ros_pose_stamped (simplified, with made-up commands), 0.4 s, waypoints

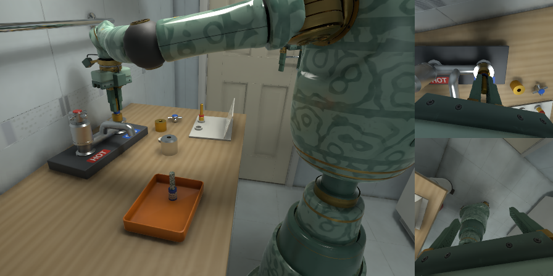R 415 -231 204, 0 0 -100, 0 -100 0, 110. L 528 480 119, 0 0 -100, 36 -93 0, 11. Base. Camera -266 698 409, 72 -53 -45, -58 -81 3
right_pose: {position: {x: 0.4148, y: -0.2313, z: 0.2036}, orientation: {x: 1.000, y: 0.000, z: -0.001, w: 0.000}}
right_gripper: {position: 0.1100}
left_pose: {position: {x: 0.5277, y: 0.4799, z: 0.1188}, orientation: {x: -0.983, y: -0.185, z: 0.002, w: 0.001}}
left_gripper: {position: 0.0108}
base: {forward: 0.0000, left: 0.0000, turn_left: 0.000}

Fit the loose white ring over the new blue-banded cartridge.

right_pose: {position: {x: 0.4141, y: -0.2315, z: 0.2036}, orientation: {x: 1.000, y: 0.000, z: -0.001, w: 0.000}}
left_pose: {position: {x: 0.5272, y: 0.4798, z: 0.1212}, orientation: {x: -0.983, y: -0.185, z: 0.001, w: 0.001}}
left_gripper: {position: 0.0358}
base: {forward: -0.0001, left: 0.0000, turn_left: 0.000}
